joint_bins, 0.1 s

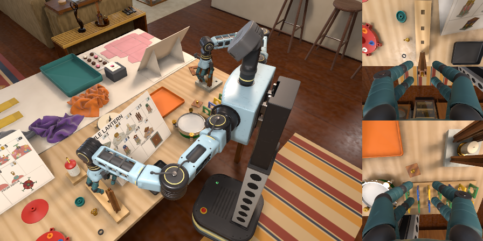R joints 97 85 -97 128 -90 89 -29, 380 -319 210, 1 -1 -100, -31 -95 0, 36, tips 19 -26 131, 19 26 131, -19 26 131, -19 -25 131. L joints 82 87 -76 85 -91 96 -109, 429 549 241, 0 0 -100, -29 -96 0, 36, tips 19 26 131, 19 -26 131, -19 -26 131, -19 26 131. Torso joints 743. Base. Camera -96 866 1157, 33 -61 -72, -88 -47 -1

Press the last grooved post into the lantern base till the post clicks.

128 128 128 128 128 128 128 83 128 128 128 128 128 128 128 128 128 128 128 128 124 128 126 128 128 122 128 81 128 128 128 128 128 128 128 128 128 128 128 128 128 128 128 128
